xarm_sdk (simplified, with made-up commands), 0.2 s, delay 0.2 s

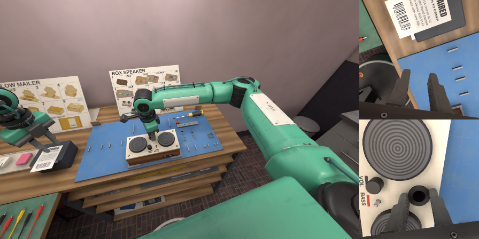R 538 -19 93, 1 1 -100, 98 18 1, 30. L 536 344 182, 0 0 -100, 82 -57 0, 27. Base. Camera 132 -24 575, 68 -23 -70, -32 -95 0
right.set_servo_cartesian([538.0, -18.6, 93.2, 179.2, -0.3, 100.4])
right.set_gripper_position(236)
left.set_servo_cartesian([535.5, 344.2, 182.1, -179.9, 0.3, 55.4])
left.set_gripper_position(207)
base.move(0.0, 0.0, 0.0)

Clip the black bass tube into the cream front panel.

right.set_servo_cartesian([538.2, -18.8, 82.6, 179.4, -0.3, 100.4])
right.set_gripper_position(1)
left.set_servo_cartesian([536.3, 344.3, 181.5, -179.8, 0.3, 55.4])
